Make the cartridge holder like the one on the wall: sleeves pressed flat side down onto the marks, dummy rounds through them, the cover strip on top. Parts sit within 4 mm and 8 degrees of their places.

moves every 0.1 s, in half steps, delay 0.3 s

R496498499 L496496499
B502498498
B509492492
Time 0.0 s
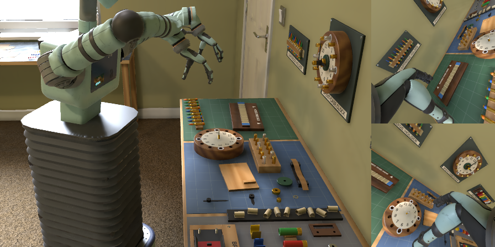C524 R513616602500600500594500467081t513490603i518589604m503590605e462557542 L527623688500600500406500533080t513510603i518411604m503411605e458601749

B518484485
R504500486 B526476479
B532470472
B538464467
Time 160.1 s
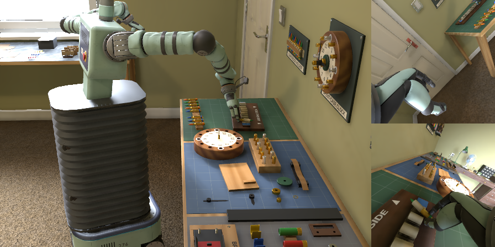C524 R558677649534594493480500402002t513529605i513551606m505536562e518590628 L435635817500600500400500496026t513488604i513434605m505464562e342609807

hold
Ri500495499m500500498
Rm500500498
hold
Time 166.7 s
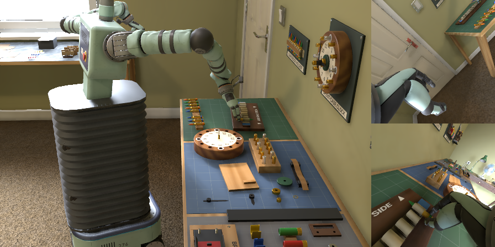C524 R557675648531595502504501400001t513530605i513551606m505536558e516586622 L435635817500600500400500496026t513488604i513434605m505464562e342609807

hold
hold
R499498498
R501500498
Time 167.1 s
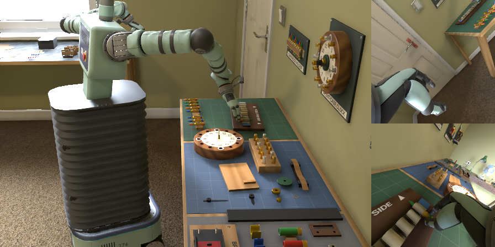C524 R557676648531595502504500400001t513530605i513551606m505536558e516587622 L435635817500600500400500496026t513488604i513434605m505464562e342609807

hold
hold
hold
Rt500502499i500498499
Rt499500500i500499500
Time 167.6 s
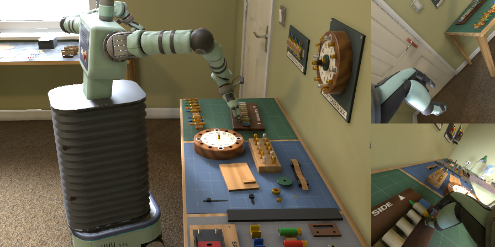C524 R558676648531595502504500400001t513530605i513551606m505536558e517587622 L435635817500600500400500496026t513488604i513434605m505464562e342609807

Rt500499500i500501500
Rt500498500i500502500
Rt501498500i500503500
Rt501497500i500503500
Rt500493500i499506500m500500502
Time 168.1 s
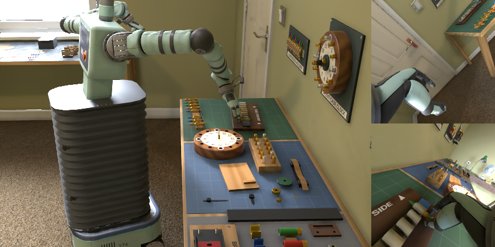C524 R558676648531595502504500400003t512529605i513552606m505536558e517587622 L435635817500600500400500496026t513488604i513434605m505464562e342609807

Ri500504500
Rm500501503
Rm500500502
Rm500500502
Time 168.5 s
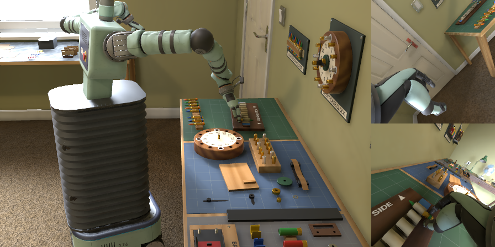C524 R558676648531595502504500400010t513524605i513557606m505536558e517587622 L435635817500600500400500496026t513488604i513434605m505464562e342609807

hold
Rm500500502
hold
R499492498
R499482498
R502476501500502500500
R511476505499506504500
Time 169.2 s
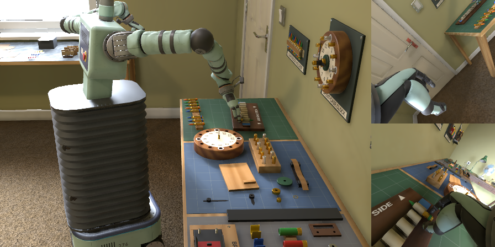C524 R558676648531595502504500400014t512521605i513558606m506536562e517587622 L435635817500600500400500496026t513488604i513434605m505464562e342609807

R525480513498508506500
R538488519500510506500
R535498516500508506500
R517506507499504502500
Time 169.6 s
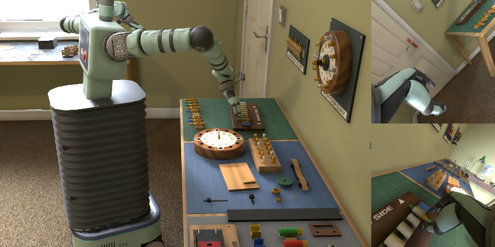C524 R559672648530596501502500400014t512521605i513558606m506536563e516585623 L435634817500600500400500496026t513488604i513434605m505464562e342609807

R502506501
R497506497
R497504497
hold
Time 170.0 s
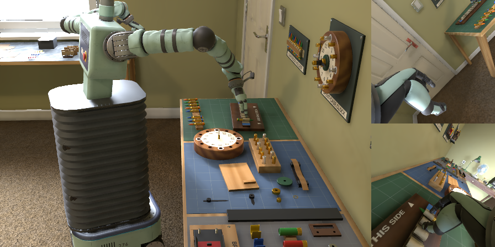C524 R566672652526597499497500400014t512521605i513558606m506536563e518587629 L435635817500600500400500496026t513488604i513434605m505464562e342609807

hold
Ri499500500
hold
hold
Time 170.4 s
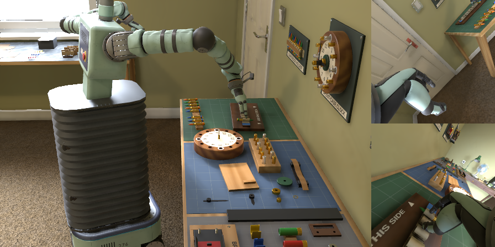C524 R565672652526596499497500400013t512521605i513558606m506536563e518587629 L435635817500600500400500496026t513488604i513434605m505464562e342609807

R499496498
R490490497
R451492499
R413498501
R434510499
R476522498
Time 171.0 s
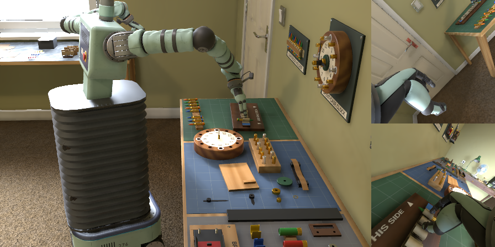C524 R563672652526597499497500400014t512521605i513558606m506536563e518586629 L435635817500600500400500496026t513488604i513434605m505464562e342609807

R496522499
R502512499
R509502498
R513498497
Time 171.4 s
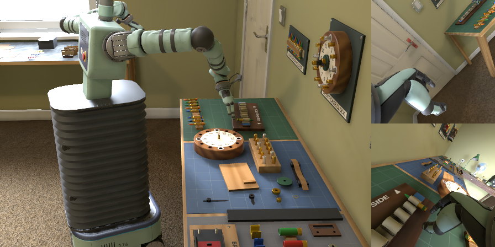C524 R553675652526596499497500400014t512521605i513558606m506536563e518587626 L435635817500600500400500496026t513488604i513434605m505464562e342609807

R515498498
R513498497
R511498499
R507498498
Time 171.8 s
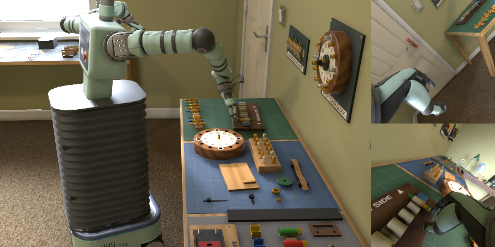C524 R555676652526597499497500400014t512521605i513558606m506536563e518587627 L435634817500600500400500496026t513488604i513434605m505464562e342609807

hold
R499496498
hold
hold
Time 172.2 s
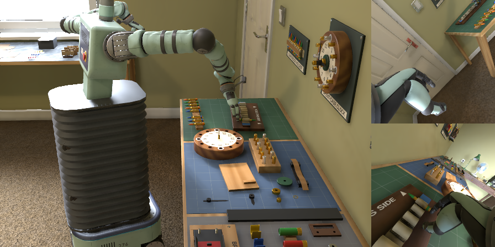C524 R557676652526597499497500400014t512521605i513558606m506536563e518588628 L435635817500600500400500496026t513488604i513434605m505464562e342609807

R494492498
R490486499500502500500
R488476499500516500500
R486466496500532500500
R481472495500548500500
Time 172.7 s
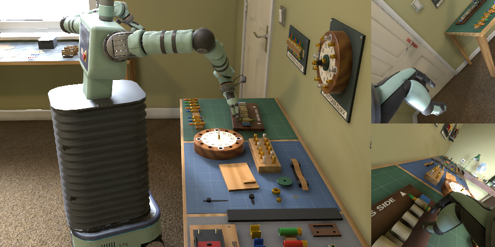C524 R557676652526597499497500400014t512521605i513558606m506536563e518587627 L435635817500600500400500496026t513488604i513434605m505464562e342609807

R474486495500562500500
R471492494500568500500
R471494494500570500500
R471496494502568501500
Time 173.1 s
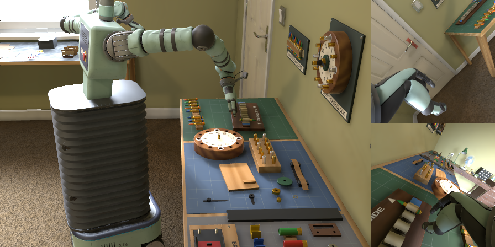C524 R553670651526596493474500404014t512521605i513558606m506536563e518585628 L435635817500600500400500496026t513488604i513434605m505464562e342609807

R471496492502568501500
R469496492499568502500
R471496492499568502500
R471498492500568500500
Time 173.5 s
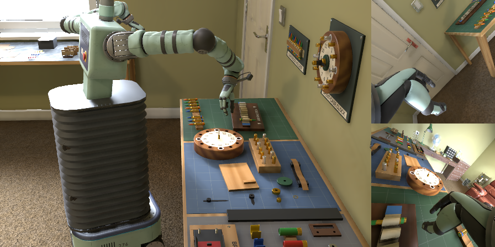C524 R547669650519596482429501430014t512521605i513558606m506536563e518589628 L435635817500600500400500496026t513488604i513434605m505464562e342609807

R472498490500568500500
R472498490502568501500
R472500490502568501500
R472500490500568500500
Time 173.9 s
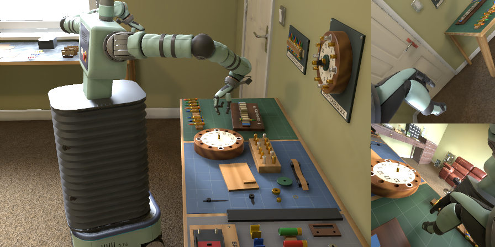C524 R540669649506596474403500476014t512521605i513558606m506536563e517593622 L435635817500600500400500496026t513488604i513434605m505464562e342609807

R470500490500568500500
R470500490502568501500
R470500490502568501500
R472502490500568500500
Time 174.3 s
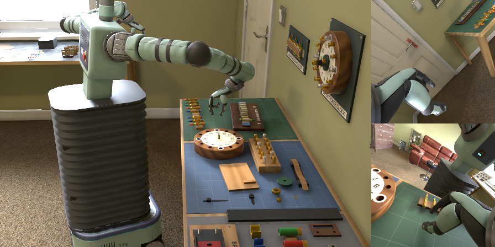C524 R534669647493596475404500529014t512521605i513558606m506536563e512596610 L435634817500600500400500496026t513488604i513434605m505464562e342609807

R472506490500568500500
R471508492501568498500
R474512491502568499500
R479518492502564501500
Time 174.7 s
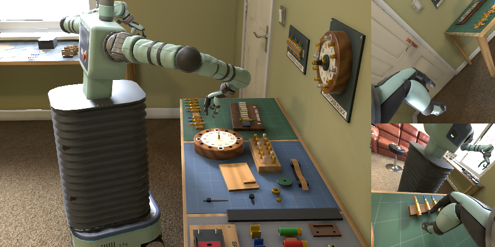C524 R527670645481596482432500573014t512521605i513558606m506536563e503597596 L435634817500600500400500496026t513488604i513434605m505464562e342609807

R485522494500554500500
R493514496500532500500
hold
hold
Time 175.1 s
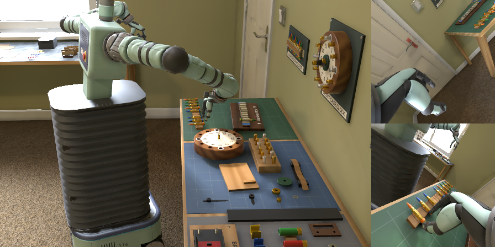C524 R522673644475597494477500597014t512521605i513558606m506536563e493594586 L435634817500600500400500496026t513488604i513434605m505464562e342609807

R498498499
hold
hold
R498514501501498498500t500504500i500496500
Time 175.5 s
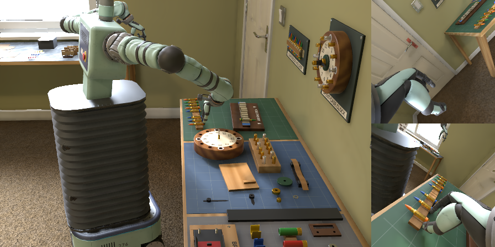C524 R521675644474596497491500600014t512521605i513558606m506536563e491593584 L435634817500600500400500496026t513488604i513434605m505464562e342608807

R498526501t500506500i500494500
R500518500i500494500
Rt501506500i501493500
Rt500505500i501494500
Rt500505500i501493500
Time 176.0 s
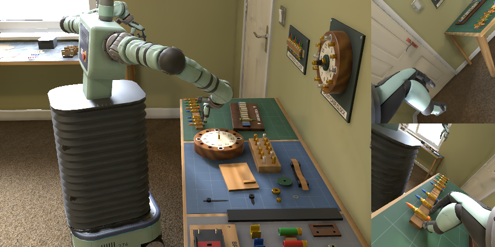C524 R521678644475597497490500600009t512524605i513555606m506536563e491595585 L435634817500600500400500496026t513488604i513434605m505464562e342608807

Rt500502499
Rt501505498i501493498m500500498
Ri501494497m500500497
Rt501506498
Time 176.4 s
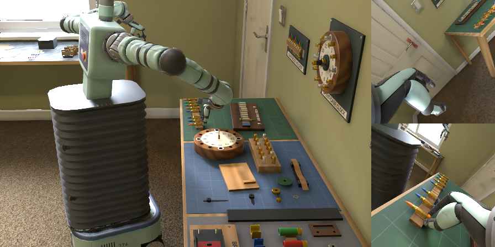C524 R521679644475597497490500600003t512528605i513550607m506537563e492595585 L435634817500600500400500496026t513488604i513434605m505464562e342608807

Rm500500497
R496496499
R498480499501492498500
R500464500501480498500
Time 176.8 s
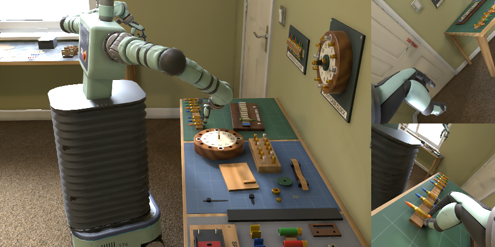C524 R521679644475597497490500600002t513529605i513549606m506537560e492595585 L435635817500600500400500496026t513488604i513434605m505464562e342608807

R501464502500458500500
R505474505499438502500
R509480506499432502500e546512544
R512482508500430500500
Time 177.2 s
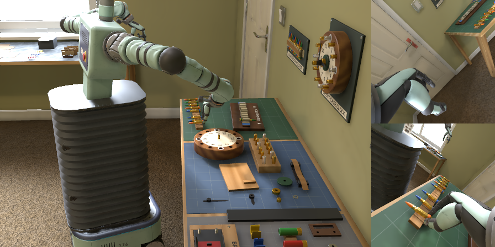C524 R521675644476597496483500599002t513529604i513549606m506537558e492594585 L435634817500600501400500496026t513488604i513434605m505464562e342608807

R514484508498430499500
R516488509498430499500
R516490509500430500500
R516492511500428500500
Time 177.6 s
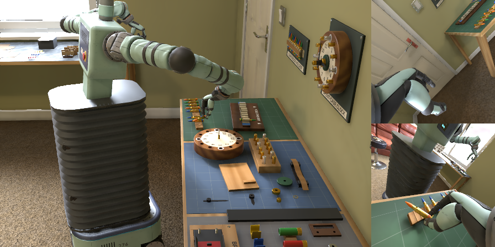C524 R523671645480597485437500578002t513529604i513549606m506537558e500596593 L435634817500600501400500496026t513488604i513434605m505464562e342608807

R518494511499428498500
R518494509499430498500
R517496507498430499500
R517496507498430499500
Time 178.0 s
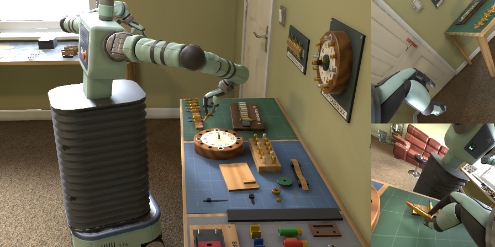C524 R528669647493597476404500528002t513529604i513549606m506537558e511596608 L435634817500600501400500496026t513488604i513434605m505464562e342608807

R516496509500430500500
R516498509500430500500
R517498507499430498500
R517498505499430498500
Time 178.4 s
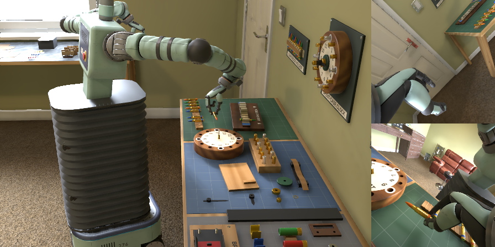C524 R532669649505597475402500481002t513529604i513549606m506537558e515594616 L435635817500600500400500496026t513488604i513434605m505464562e342608807

R517498505500432500500
R517500505500432500500
R517502505500430500500
R517502505500432500500
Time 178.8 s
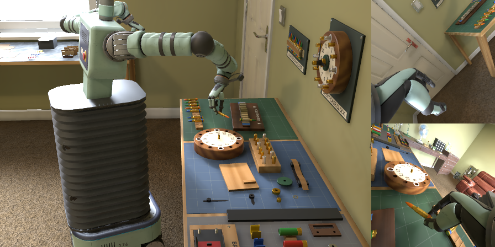C524 R537669651518596481426501433002t513529604i513549606m506537558e517589623 L435635817500600500400500496026t513488604i513434605m505464562e342608807

R515508504501436498500
R510512501501444498500
R504508499500468500500
hold
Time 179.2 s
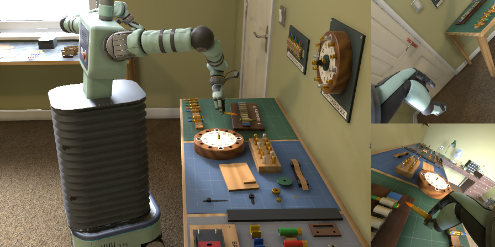C524 R541670653525597492471500404002t513529604i513549606m506537558e517585625 L435635817500600500400500496026t513488604i513434605m505464562e342608807

hold
hold
hold
hold
